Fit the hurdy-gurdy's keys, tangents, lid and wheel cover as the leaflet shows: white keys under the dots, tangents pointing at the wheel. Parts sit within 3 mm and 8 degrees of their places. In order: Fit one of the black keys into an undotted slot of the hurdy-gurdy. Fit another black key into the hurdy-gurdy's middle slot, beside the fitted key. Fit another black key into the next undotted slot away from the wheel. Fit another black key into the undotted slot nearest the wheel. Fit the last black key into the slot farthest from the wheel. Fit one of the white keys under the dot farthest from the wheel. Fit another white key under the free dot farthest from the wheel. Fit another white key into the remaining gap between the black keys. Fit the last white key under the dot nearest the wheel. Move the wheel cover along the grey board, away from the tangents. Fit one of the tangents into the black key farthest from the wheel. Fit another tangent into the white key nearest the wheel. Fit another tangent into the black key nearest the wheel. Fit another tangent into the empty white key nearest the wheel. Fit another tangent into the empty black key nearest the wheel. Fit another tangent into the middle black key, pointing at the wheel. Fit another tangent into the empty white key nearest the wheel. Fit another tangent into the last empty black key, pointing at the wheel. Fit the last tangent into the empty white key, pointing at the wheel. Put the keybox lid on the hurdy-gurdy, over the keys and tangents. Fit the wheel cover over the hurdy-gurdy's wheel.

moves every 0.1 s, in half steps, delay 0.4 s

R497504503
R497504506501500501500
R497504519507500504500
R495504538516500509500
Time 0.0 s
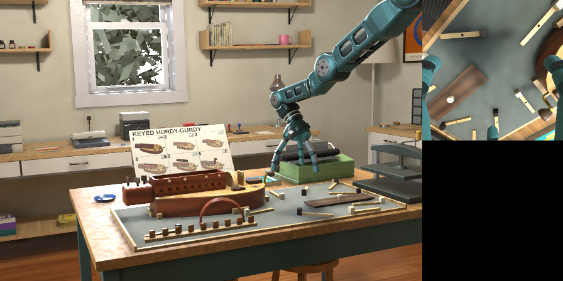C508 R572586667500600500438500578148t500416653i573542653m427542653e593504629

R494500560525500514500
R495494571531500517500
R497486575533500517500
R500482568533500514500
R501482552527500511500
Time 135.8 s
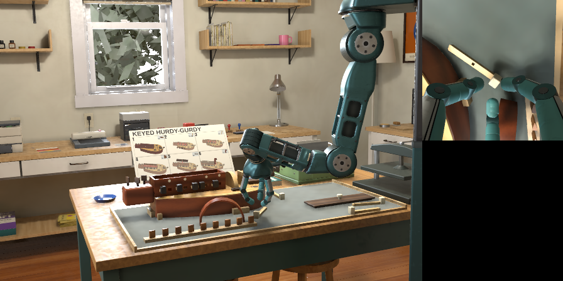C508 R535609641501598521467520408028t500477653i519511652m481511652e591573601

R493526498499504520500t500501500i499500500m501500500
R487538501487506511500t500502499i497498499m503498499
R489538500487506501500t500505498i494496497m506496497
R493532498491502493500t500499501i501501501m499501501
R497526497
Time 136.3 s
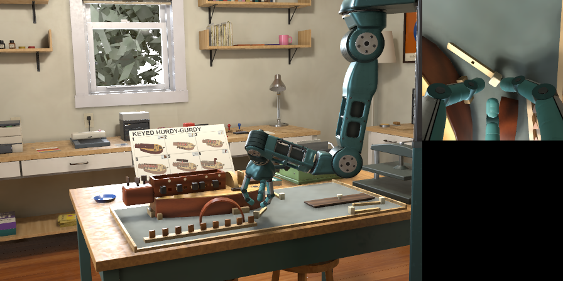C508 R535610641492597524464519409024t500480652i518510651m483510651e595573601

R499522496
R500514496t500499500
hold
hold
Rt500503500i498499500m502499500
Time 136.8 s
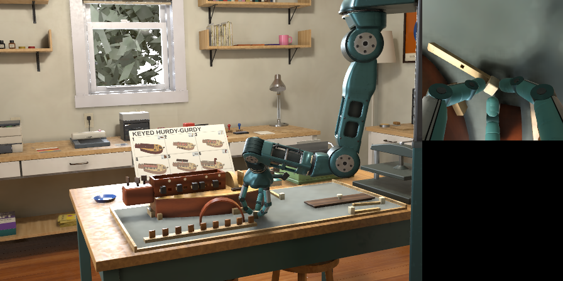C508 R533618641493598516462512408024t500479653i518510652m483510652e593573602

Rt500502499i497498499m503498499
Rt500510495i487492493m513492493
Rt500503500i497498500m502499500
Rt500507497i491495495m509495495
Rt500516492i480488487m521488487
Rt500522487i473485480m527484480
Rt500520489i475486483m525485483
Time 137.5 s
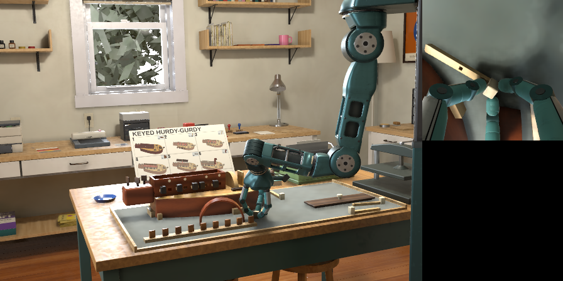C508 R533619641493598516462512408018t500482651i515508651m485508651e594573602

hold
hold
R499490496506500511500
R500478494510500522500
R502464493509500522500
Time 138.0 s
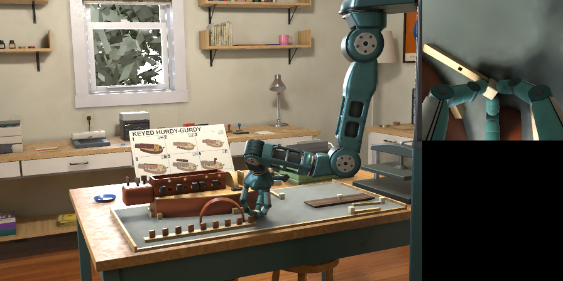C508 R533619641493598516462512408015t500484651i513508650m487508651e594573602

R502452495507500519500
R500440496508500514500
R498432494506498511500
R486426492505490507500
R474428488503482501500i477487484m524486483
